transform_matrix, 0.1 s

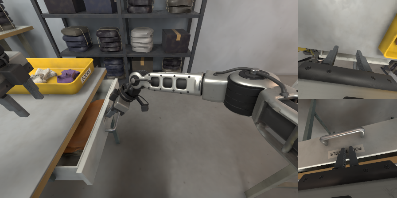R 493 160 689, 1 64 -77, -100 1 0, 11. L 380 318 844, 10 0 -99, 99 -2 10, 52. Base. Head 0 40. Camera 125 0 1075, 76 0 -65, 0 -100 0
right matrix: -0.014 -1.000 0.006 0.493 -0.770 0.015 0.638 0.160 -0.638 0.004 -0.770 0.689; gripper: 0.011
left matrix: 0.015 0.994 0.105 0.380 1.000 -0.016 0.000 0.318 0.002 0.105 -0.995 0.844; gripper: 0.052
base: 0.000 0.000 0.000
head: 0.000 0.702

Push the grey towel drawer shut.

right matrix: -0.013 -1.000 0.008 0.493 -0.765 0.015 0.644 0.183 -0.644 0.003 -0.765 0.690
left matrix: 0.016 0.994 0.105 0.380 1.000 -0.016 -0.001 0.318 0.001 0.105 -0.995 0.843
head: -0.001 0.699
